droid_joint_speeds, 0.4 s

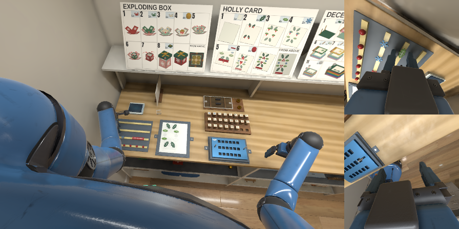R joints 19 18 79 0 -97 -19, 521 -367 117, 0 0 -100, 0 -100 0, 94. L joints 45 13 68 0 -82 80, 386 516 21, 0 0 -100, 82 57 0, 32. Torso joints 814. Base. Head 23 58. Camera 94 27 919, 49 21 -85, 39 -92 0

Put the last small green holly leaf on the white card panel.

[0.00, 0.00, 0.00, 0.00, 0.00, 0.00, 0.00, 0.00, 0.00, 0.00, 0.00, 0.00, 0.00, 1.00, 0.000, 0.000, 0.000, 0.000, 0.00, 0.00]
